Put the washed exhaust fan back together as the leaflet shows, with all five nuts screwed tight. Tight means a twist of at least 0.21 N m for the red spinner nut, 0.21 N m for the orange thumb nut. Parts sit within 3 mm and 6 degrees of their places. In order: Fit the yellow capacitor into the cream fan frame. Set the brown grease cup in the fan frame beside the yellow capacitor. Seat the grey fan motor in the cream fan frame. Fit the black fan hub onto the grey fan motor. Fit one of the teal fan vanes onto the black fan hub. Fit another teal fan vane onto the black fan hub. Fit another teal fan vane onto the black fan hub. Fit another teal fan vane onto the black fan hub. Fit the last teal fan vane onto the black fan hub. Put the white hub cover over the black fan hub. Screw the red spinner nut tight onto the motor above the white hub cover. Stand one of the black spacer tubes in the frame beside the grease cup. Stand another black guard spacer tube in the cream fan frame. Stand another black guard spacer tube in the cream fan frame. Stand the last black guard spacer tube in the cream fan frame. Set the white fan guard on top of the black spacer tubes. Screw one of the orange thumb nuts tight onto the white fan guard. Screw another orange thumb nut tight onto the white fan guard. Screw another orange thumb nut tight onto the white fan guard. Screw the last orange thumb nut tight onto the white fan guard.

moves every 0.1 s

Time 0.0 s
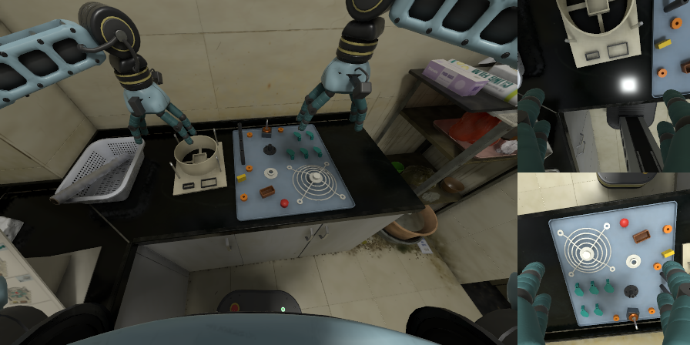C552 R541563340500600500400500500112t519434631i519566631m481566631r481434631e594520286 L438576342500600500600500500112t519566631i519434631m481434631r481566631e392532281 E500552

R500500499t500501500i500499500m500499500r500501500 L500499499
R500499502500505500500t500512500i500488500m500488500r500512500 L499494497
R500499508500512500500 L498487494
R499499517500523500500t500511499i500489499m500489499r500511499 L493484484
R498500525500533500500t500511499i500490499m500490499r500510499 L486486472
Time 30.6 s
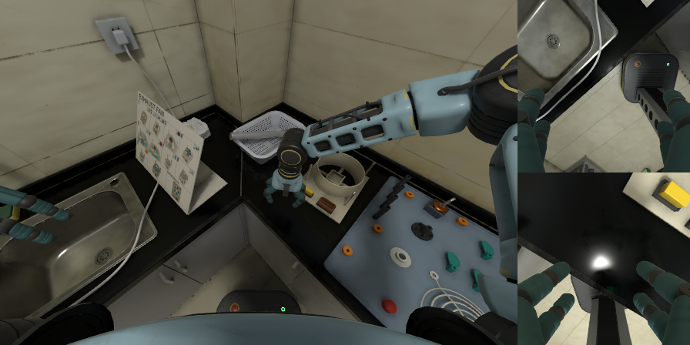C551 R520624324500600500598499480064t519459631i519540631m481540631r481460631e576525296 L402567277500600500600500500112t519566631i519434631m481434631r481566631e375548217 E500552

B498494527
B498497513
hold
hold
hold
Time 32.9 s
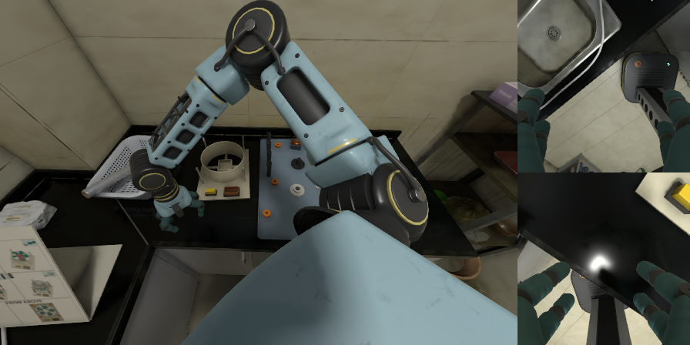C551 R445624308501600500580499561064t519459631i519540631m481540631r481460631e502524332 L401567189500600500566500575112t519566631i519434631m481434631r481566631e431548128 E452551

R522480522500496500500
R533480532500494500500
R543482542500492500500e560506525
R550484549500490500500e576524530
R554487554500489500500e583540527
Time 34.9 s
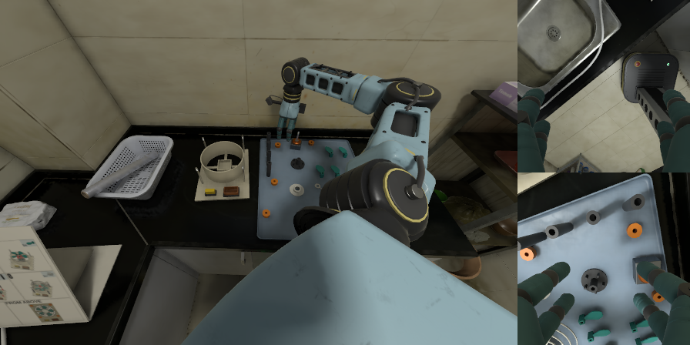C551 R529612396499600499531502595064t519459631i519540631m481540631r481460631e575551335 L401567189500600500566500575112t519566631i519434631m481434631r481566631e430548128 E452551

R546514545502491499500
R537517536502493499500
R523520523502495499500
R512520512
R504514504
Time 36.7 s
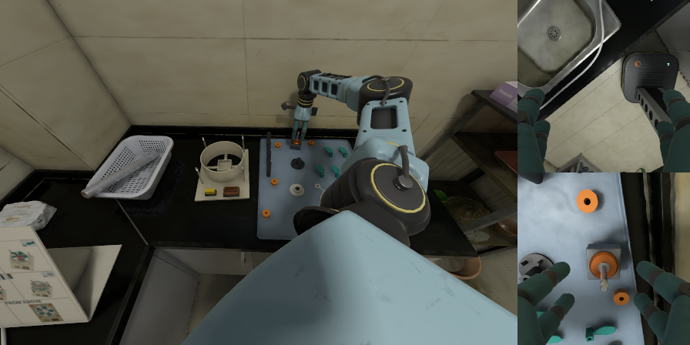C551 R544627410500600500523500597064t519459631i519540631m481540631r481460631e567552340 L401567189500600500566500575112t519566631i519434631m481434631r481566631e430548128 E452551

R500527499
R500526499
R500525499
R501520499
R501513499
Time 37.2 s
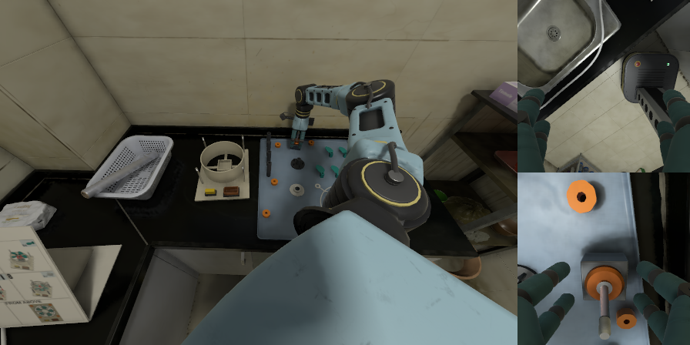C551 R544639410500600500523500597064t519459631i519540631m481540631r481460631e562555342 L401567189500600500566500575112t519566631i519434631m481434631r481566631e430548128 E452551

R501506499
hold
hold
hold
Rt500512500i500488500m500488500r500512500
hold
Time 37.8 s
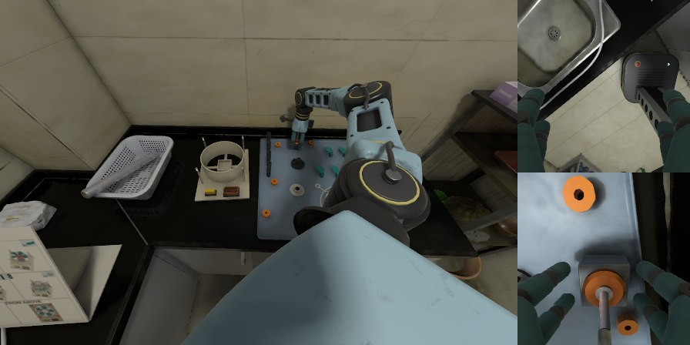C551 R544640410500600500523500597064t519460631i519540631m481539631r481461631e562556342 L401567189500600500566500575112t519566631i519434631m481434631r481566631e430548128 E452551

Rt500511500i500488500m500489500r500511500
Rt500506498i500491498m500491498r500509498
Rt500514496i500477493m500476493r500523493
Rt500524492i500463485m500463485r500536485
R500493499t500525492i500462484m500462484r500538484
R500484499
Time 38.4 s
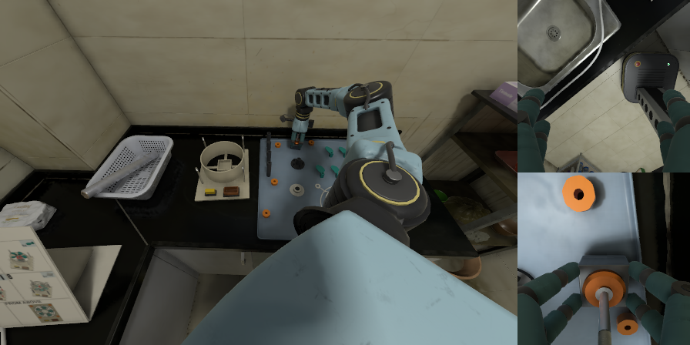C551 R544640410500600500523500597043t519471630i519530631m481530631r481470631e562555342 L401567189500600500566500575112t519566631i519434631m481434631r481566631e430548127 E452551

R495471497
R487458493500499500500
R473451488500497500500
R458451482500496500500
R445457477500495500500
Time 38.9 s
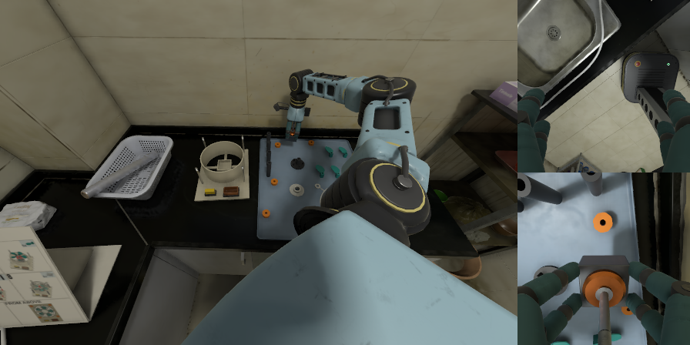C551 R534623406500600501519499598043t519471630i519530631m481530631r481470631e568552339 L401567189500600500566500575112t519566631i519434631m481434631r481566631e430548127 E452551

R436466473500494500500
R431476471499493500500
R428483469499492501500e477491510
R428490468499492501500e470490513
R427494468500492501500
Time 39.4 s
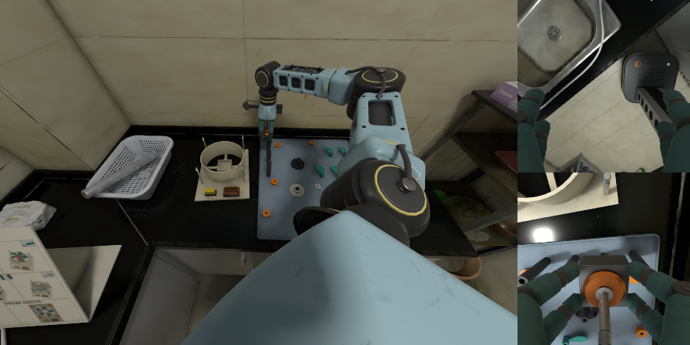C551 R504615394500600500509500600043t519471630i519530631m481530631r481470631e561548342 L401567189500600500566500575112t519566631i519434631m481434631r481566631e430548127 E452551

R428499468500493500500
R428504468500493500500
R429510469500493501500
R430516470500493501500e447500507
R438522473499493501500e448504504
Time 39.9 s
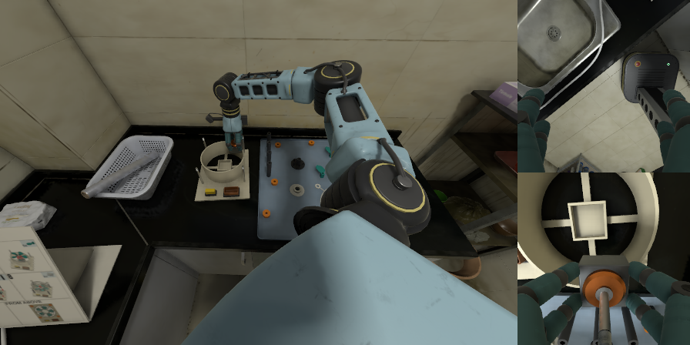C551 R473619381501600500498500600043t519471630i519530631m481530631r481470631e542547347 L401567188500600500566500575112t519566631i519434631m481434631r481566631e431548127 E452551

R450528478500495501500e455508501
R467530485500496501500e468511499
R483527491
R494519496
R499510498
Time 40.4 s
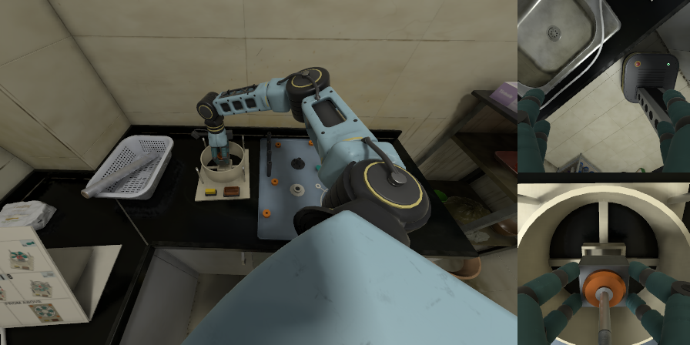C551 R462631376500600500494500600043t519471630i519530631m481530631r481470631e529551347 L401567188500600500566500575112t519566631i519434631m481434631r481566631e431548127 E452551

hold
hold
hold
R501501499
R502505500
R502508500
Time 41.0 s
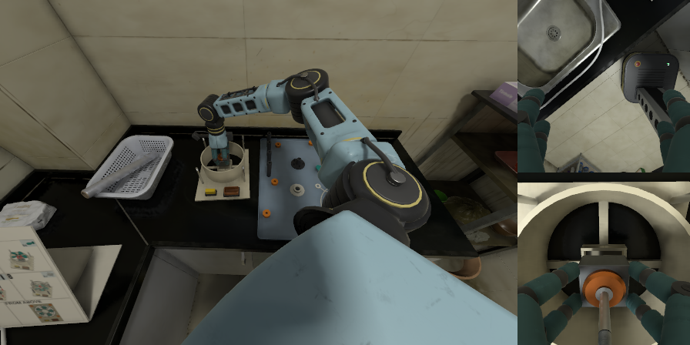C551 R462633376500600500494500600043t519471630i519530631m481530631r481470631e528552347 L401567188500600500566500575112t519566631i519434631m481434631r481566631e431548127 E452551

R501508500
R501506499
R500504499
R500503499
R501503499
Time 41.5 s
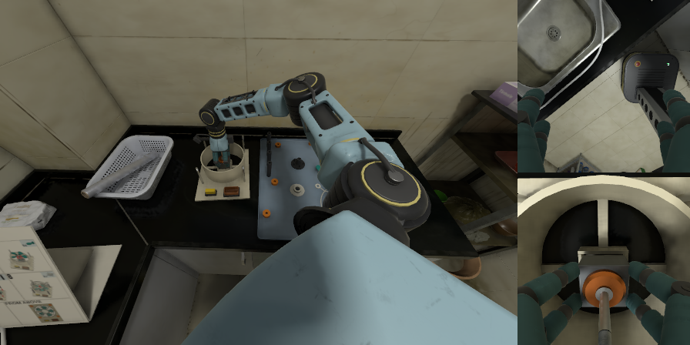C551 R462636377500600500494500600043t519471630i519530631m481530631r481470631e528554347 L401567188500600500566500575112t519566631i519434631m481434631r481566631e431548127 E452551

hold
hold
hold
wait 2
R500500499
R500503499
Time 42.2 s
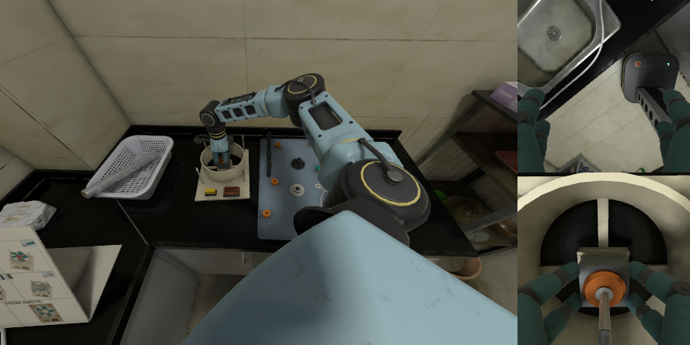C551 R462637377500600500494500600043t519471630i519530631m481530631r481470631e527554347 L401567188500600500566500575112t519566631i519434631m481434631r481566631e431548127 E452551

R501505499
R501505499
hold
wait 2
R501500499t500518495i500470490m500470490r500529490
Rt500506499i500489498m500489498r500510498
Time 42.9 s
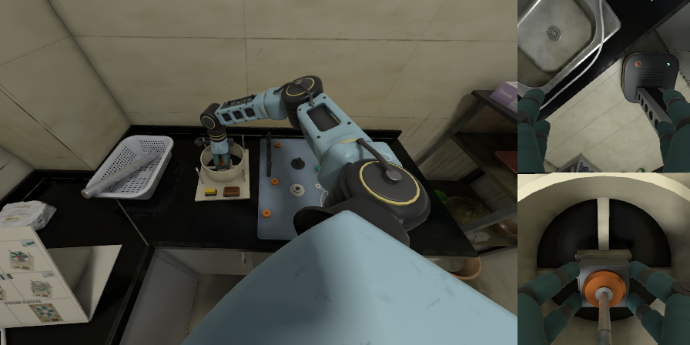C551 R462640376500600500494500600044t519470630i519530631m481530631r481470631e527555347 L401567188500600500566500575112t519566631i519434631m481434631r481566631e431548127 E452551

Rt500499500i500501500m500501500r500499500
Rt500497500i500503500m500503500r500497500
Rt500495500i500505500m500505500r500495500
Rt500493500i500506500m500506500r500493500
Rt500495500r500495500
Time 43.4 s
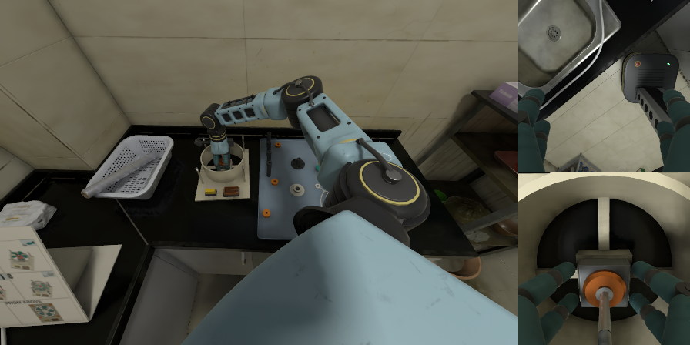C551 R462640377500600500494500600057t519464631i519536631m481536631r481464631e527555347 L401567189500600500566500575112t519566631i519434631m481434631r481566631e431548127 E452551

Ri500502500m500502500
R501498500
R501490500t500500501
R502481500
R507471500
